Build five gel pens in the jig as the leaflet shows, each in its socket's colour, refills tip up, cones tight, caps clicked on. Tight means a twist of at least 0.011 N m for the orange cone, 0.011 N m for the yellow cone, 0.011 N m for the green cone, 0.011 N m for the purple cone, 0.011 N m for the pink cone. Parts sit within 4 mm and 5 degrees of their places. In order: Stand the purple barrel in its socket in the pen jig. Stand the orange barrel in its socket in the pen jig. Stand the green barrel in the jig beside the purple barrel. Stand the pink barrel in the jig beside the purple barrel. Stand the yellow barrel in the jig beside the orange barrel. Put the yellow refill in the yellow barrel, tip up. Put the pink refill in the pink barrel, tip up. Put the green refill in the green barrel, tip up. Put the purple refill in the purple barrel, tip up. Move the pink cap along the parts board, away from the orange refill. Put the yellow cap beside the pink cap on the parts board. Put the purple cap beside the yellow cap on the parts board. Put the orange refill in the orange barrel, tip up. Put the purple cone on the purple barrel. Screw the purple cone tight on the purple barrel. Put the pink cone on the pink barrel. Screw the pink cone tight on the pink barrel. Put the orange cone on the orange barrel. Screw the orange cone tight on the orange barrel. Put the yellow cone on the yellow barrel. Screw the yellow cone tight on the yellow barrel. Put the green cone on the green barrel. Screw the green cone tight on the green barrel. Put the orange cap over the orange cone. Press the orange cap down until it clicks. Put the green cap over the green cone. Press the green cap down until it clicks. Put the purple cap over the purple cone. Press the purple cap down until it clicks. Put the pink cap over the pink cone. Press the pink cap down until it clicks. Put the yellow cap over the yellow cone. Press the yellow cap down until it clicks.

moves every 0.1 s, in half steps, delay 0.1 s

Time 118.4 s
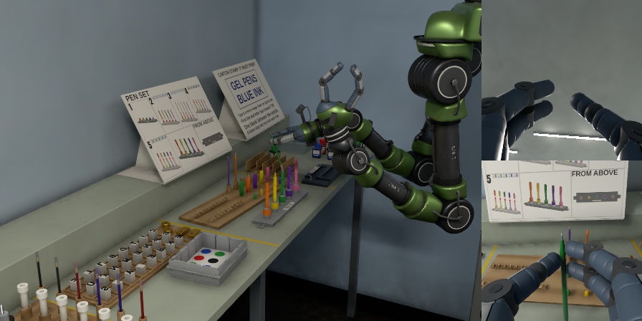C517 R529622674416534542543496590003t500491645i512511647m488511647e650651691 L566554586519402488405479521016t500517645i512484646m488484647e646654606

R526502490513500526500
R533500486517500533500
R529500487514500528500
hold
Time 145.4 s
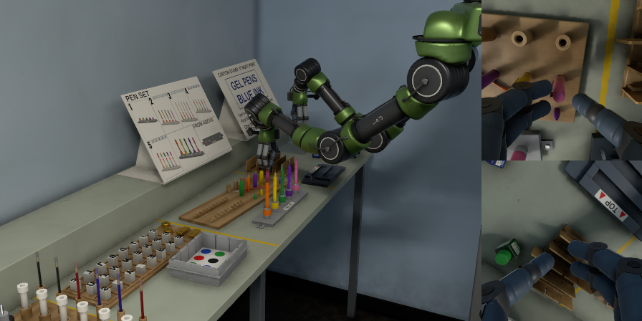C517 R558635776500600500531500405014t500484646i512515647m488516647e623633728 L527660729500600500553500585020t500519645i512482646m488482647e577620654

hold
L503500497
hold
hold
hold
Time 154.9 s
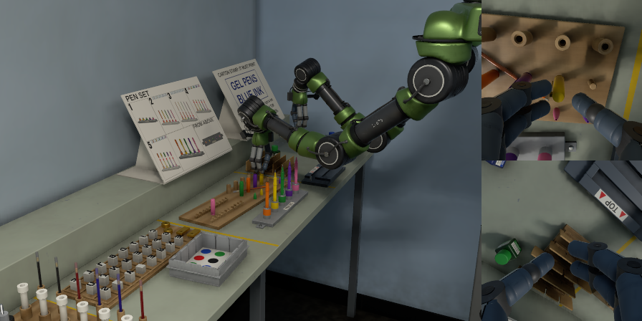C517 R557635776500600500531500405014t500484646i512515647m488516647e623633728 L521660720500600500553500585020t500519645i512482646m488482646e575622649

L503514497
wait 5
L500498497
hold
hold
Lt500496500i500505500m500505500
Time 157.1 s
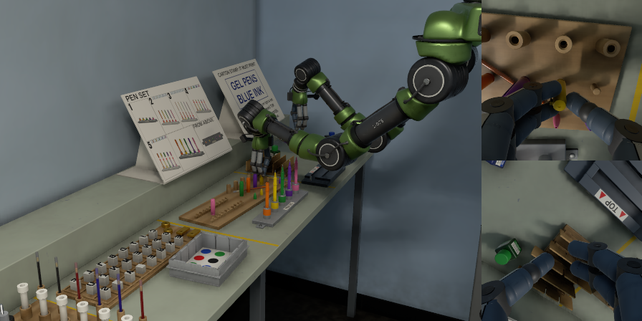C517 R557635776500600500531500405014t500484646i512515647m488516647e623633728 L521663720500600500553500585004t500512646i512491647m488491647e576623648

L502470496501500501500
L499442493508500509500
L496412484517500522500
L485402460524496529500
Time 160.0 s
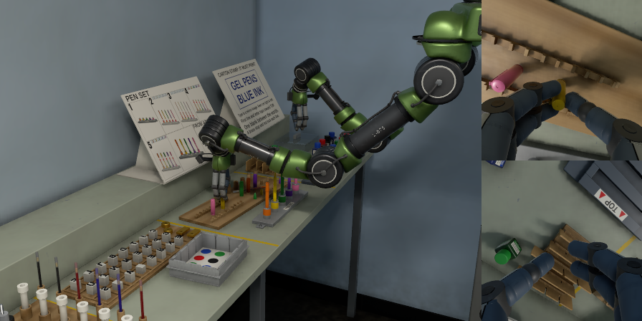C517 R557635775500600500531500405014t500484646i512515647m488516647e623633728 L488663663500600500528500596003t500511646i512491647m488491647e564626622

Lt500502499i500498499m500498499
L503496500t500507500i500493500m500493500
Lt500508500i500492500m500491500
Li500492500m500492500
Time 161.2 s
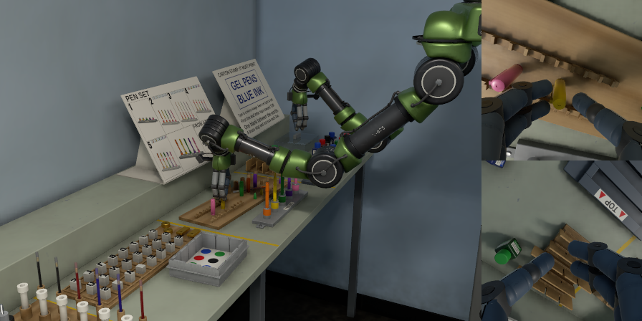C517 R557635776500600500531500405014t500484646i512515647m488516647e623633728 L488663663500600500528500596020t500519646i512482647m488482647e564626622

L503464500
L512450519501504501500
L532452552501510504500
L554464589504516507500
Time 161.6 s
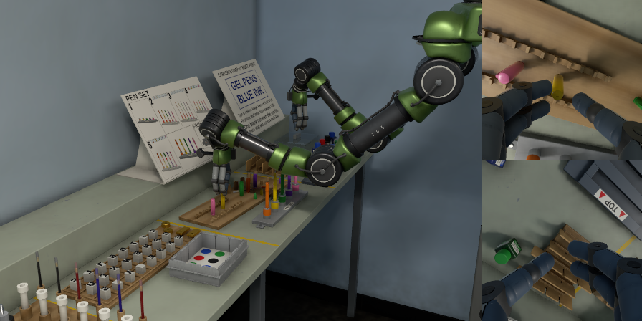C517 R557635775500600500531500405014t500484646i512515647m488516647e623633728 L488657665499600500529500596020t500519646i512482647m488482647e563626622

L574476619502520509500
L583484638503522506500
L586486647501522501500
L586488644500522497500
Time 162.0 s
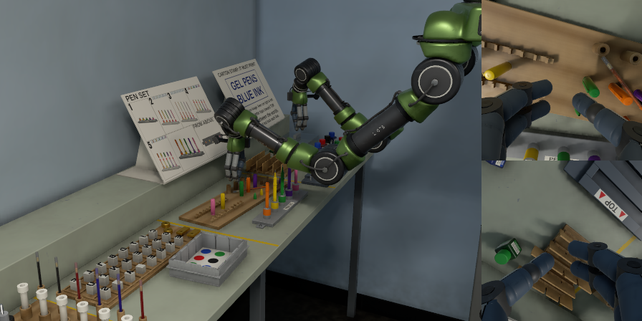C517 R557635776500600500531500405014t500484646i512515647m488516647e623633728 L500653685495600502540500592020t500519646i512482647m488482647e568627630

L582488639497522494500
L567498615496520493500
L548514579496514493500
L528524542
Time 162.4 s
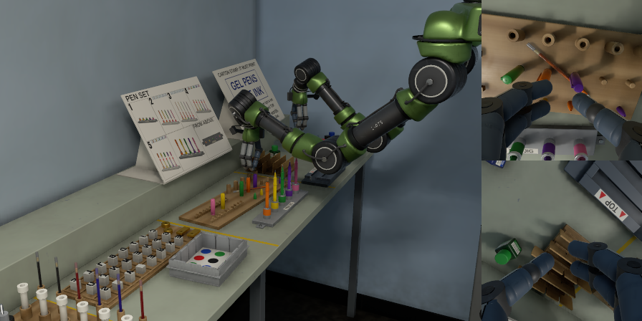C517 R557635776500600500531500405014t500484646i512515647m488516647e623633728 L513652707498600500551501586020t500519646i512482647m488482647e571624642

hold
L506508503
hold
hold
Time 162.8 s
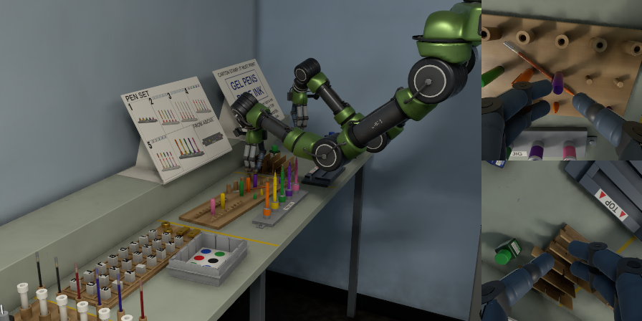C517 R557635776500600500531500405014t500484646i512515647m488516647e623633728 L515655711500600500553500585020t500519646i512482647m488482647e572623645

hold
hold
hold
L499500496
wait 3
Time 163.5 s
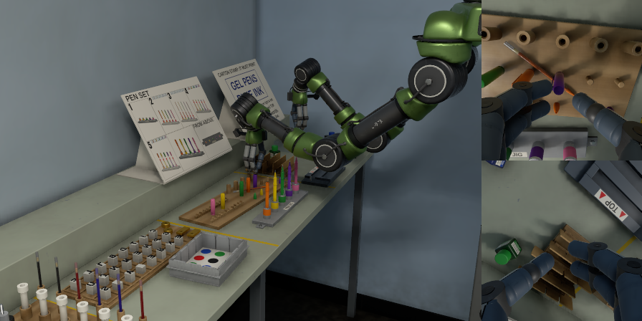C517 R557635776500600500531500405014t500484646i512515647m488516647e623633728 L515656710500600500553500585020t500519646i512482647m488482647e572623645

hold
L503514497
L503528497
L503540497
L501538499
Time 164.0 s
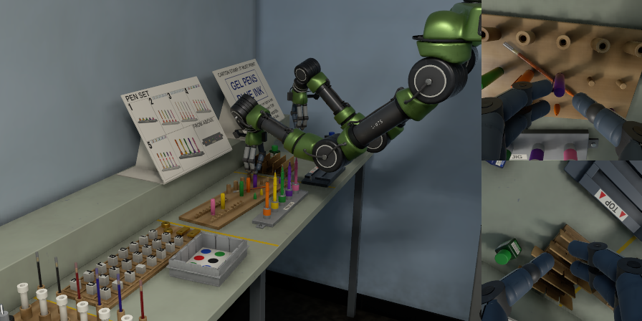C517 R557635776500600500531500405014t500484646i512515647m488516647e623633728 L515658710500600500553500585020t500519646i512482647m488482647e572623645

L501526499
hold
hold
hold
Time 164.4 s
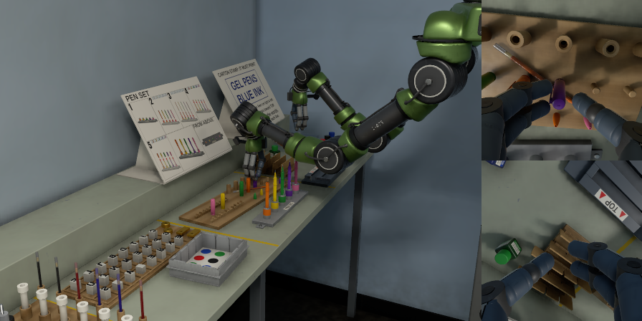C517 R557635776500600500531500405014t500484646i512515647m488516647e623633728 L515663710500600500553500585020t500519646i512482647m488482647e573624644

hold
Lt500495500i500505500m500505500
hold
Lt500495500i500505500m500505500
Lt500494500i500505500m500505500
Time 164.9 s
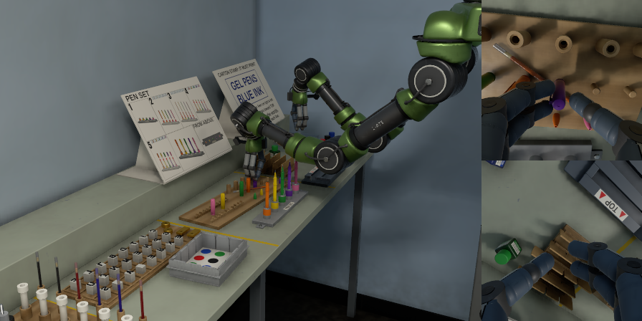C517 R557635776500600500531500405014t500484646i512515647m488516647e623633728 L515663710500600500553500585013t500515646i512486647m488485647e573625644

Lt500495500i500505500m500505500
Lt500495500i500505500m500505500
Li500506500m500506500
Lt500497499i500502499m500502499
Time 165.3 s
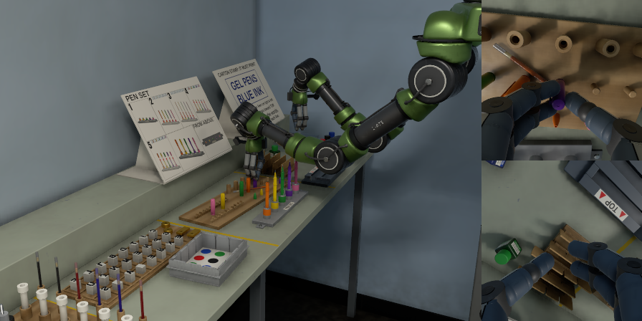C517 R557635776500600500531500405014t500484646i512515647m488516647e623633728 L515663710500600500553500585004t500511646i512490647m488489647e573625644

Lt500496498m500502498
hold
hold
Lt500498499i500502499m500503499
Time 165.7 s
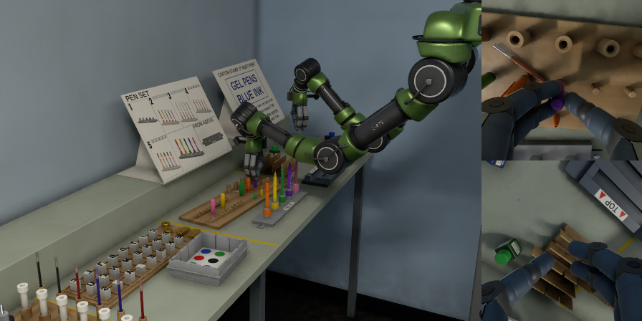C517 R557635776500600500531500405014t500484646i512515647m488516647e623633728 L515663710500600500553500585003t500510645i512490647m488489647e573625644

L503490497
L503472497501500501500
L502446496507500507500
L499418490515500519500
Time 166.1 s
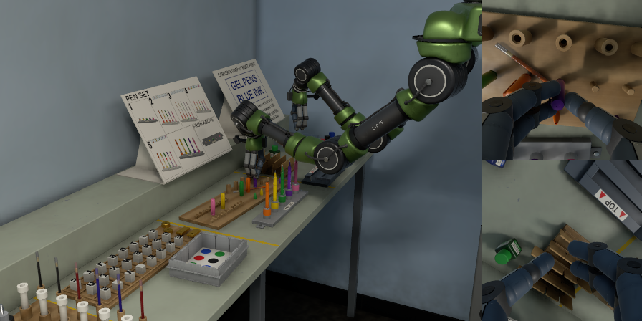C517 R557635776500600500531500405014t500484646i512515647m488516647e623633728 L515661710500600500553500585003t500510645i512490647m488489647e573625644

L490402468521496529500
L476398438525488534500
L457414406521480529500
L440446381512476519500
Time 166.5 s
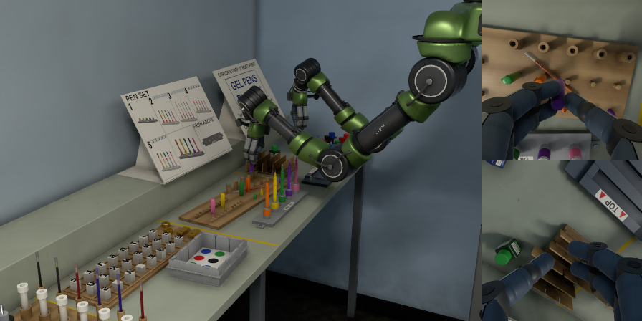C517 R557635776500600500531500405014t500484646i512515647m488516647e623633728 L512645705483598512550498587003t500510645i512490647m488489647e576629640

L432486372504474504500
L428524374495472491500
L438558394488476475500
L454588423483482464500
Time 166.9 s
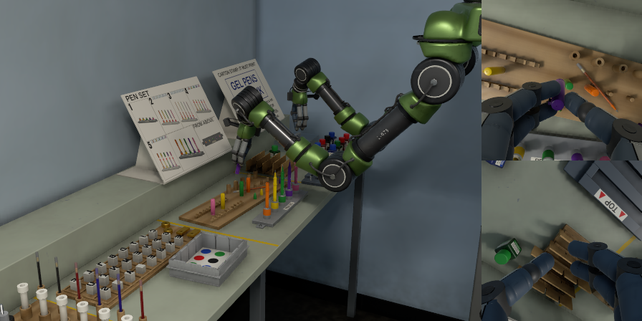C517 R557635776500600500531500405014t500484646i512515647m488516647e623633728 L500643684479597511536497593003t500510645i512490647m488489647e574632630

L472596455482490462500
L487584477486494472500
L496562490492498486500
L503544497
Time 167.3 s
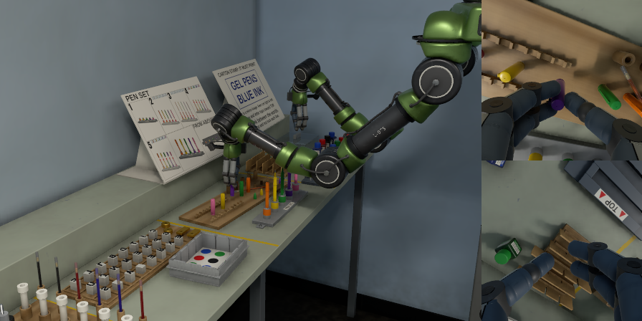C517 R557635776500600500531500405014t500484646i512515647m488516647e623633728 L495658676498600501529499596003t500510645i512490647m488489647e568629627

L503528500
L503514500500500500500
hold
hold
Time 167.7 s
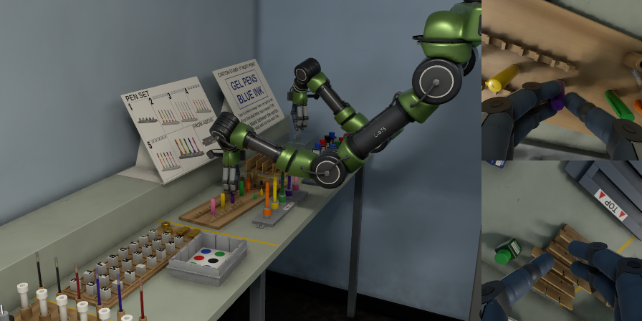C517 R557635775500600500531500405014t500484646i512515647m488516647e623633728 L495663676500600501529499596003t500510645i512490646m488489647e568629627

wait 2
Lm500502499
Lt500499500i500501500m500501500
Lt500501500i500499500m500499500
Lt500502500i500498500m500498500
Lt500504500i500496500m500496500
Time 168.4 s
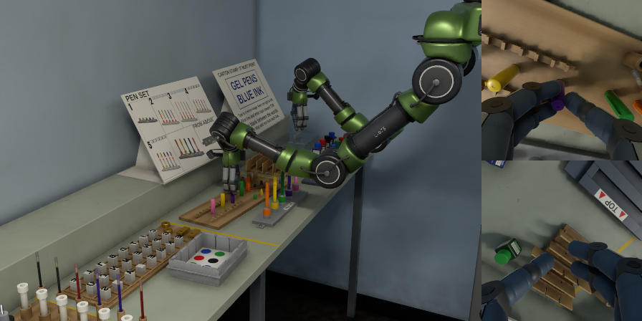C517 R557635776500600500531500405014t500484646i512515647m488516647e623633728 L495663676500600501529499596004t500511646i512490647m488489647e568629627

Lt500505500i500495500m500495500
Lt500512500i500487500m500488500
Lt500519500i500481500m500481500
Lt500525500i500476500m500475500
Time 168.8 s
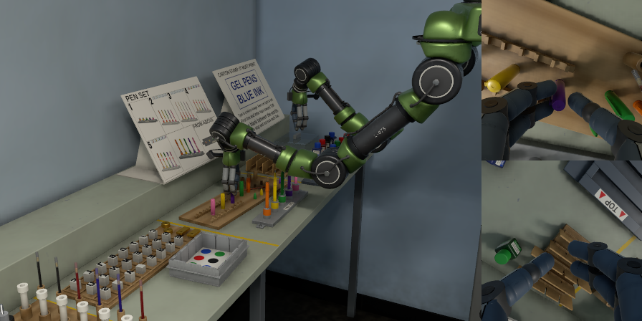C517 R557635776500600500531500405014t500484646i512515647m488516647e623633728 L495663676500600501529499596012t500515646i512486647m488485647e568629627

Lt500527500i500472500m500472500
Lt500528500i500471500m500471500
Lt500528500i500473500m500471500
Lt500528499i500471499m500476500
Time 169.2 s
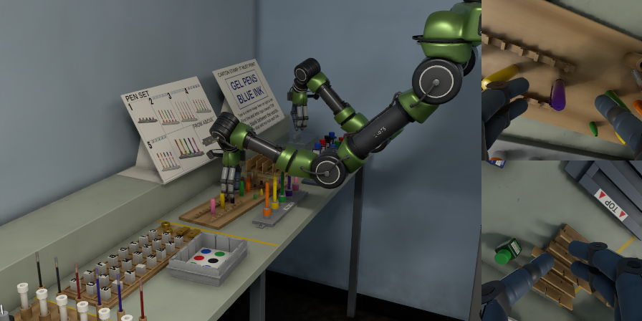C517 R557635776500600500531500405014t500484646i512515647m488516647e623633728 L495663676500600501529499596075t500546646i512455647m488454647e568629627

Lt500518500
Lt500510499m500489499
Lt500506499i500496500
Lt500503499
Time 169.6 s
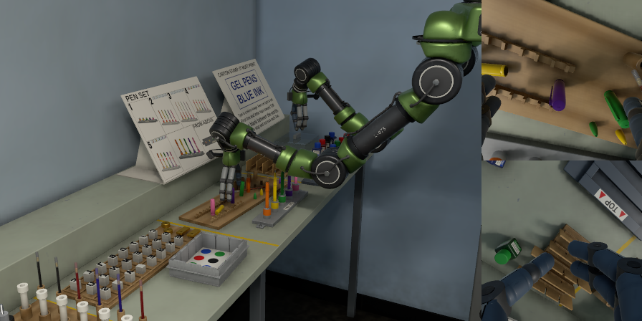C517 R557635776500600500531500405014t500484646i512515647m488516647e623633728 L495663676500600501529499596126t500573646i512427646m488429647e568629627

Lt500502500
hold
L501496499t500499500
L501492499
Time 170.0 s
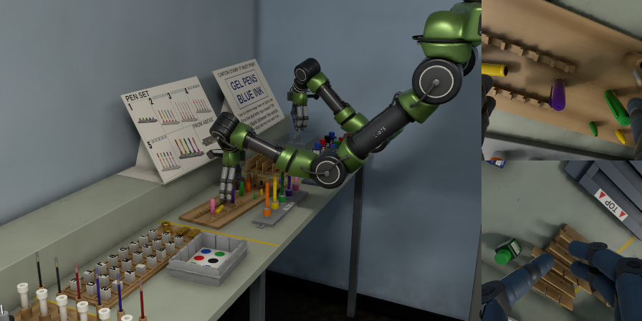C517 R557635776500600500531500405014t500484646i512515647m488516647e623633728 L495663676500600501529499596126t500576645i512426647m488426646e568629627

L501482499
L503472500
L503462500
L503458500
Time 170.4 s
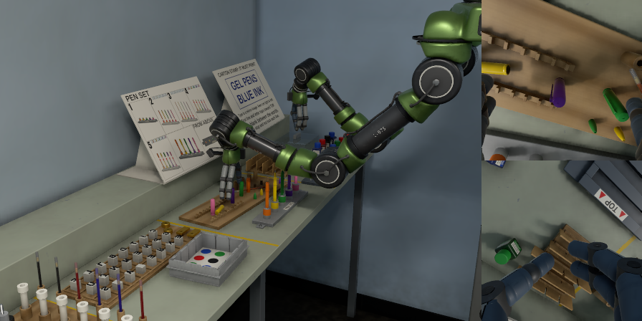C517 R557635776500600500531500405014t500484646i512515647m488516647e623633728 L495661676500600501529499596126t500575645i512426647m488426646e568628627

L501458504493498501500
L501460510486494505500
L502464514477492507500
L502468517471490510500
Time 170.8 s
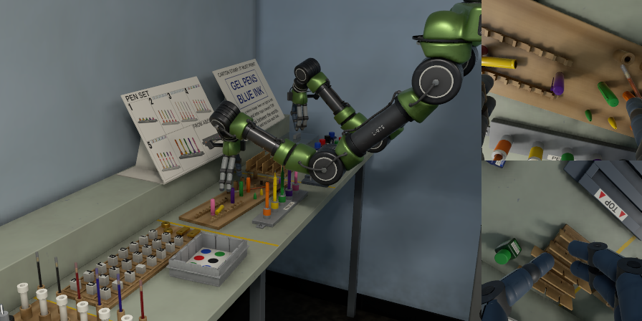C517 R557635775500600500531500405014t500484646i512515647m488516647e623633728 L495654676499600498528503596126t500575645i512426647m488426646e566626629

L501478518468490510500
L501488518468488510500
L501500516473490509500
L501508516476490509500
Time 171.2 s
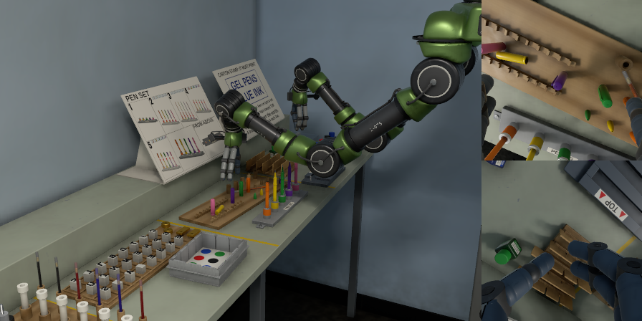C517 R557635776500600500531500405014t500484646i512515647m488516647e623633728 L495651679495598483523518596126t500575645i512426647m488426647e566623635

L501516513477492507500
L499518514478492509500
L501520513478492509500
L502520511480492508500
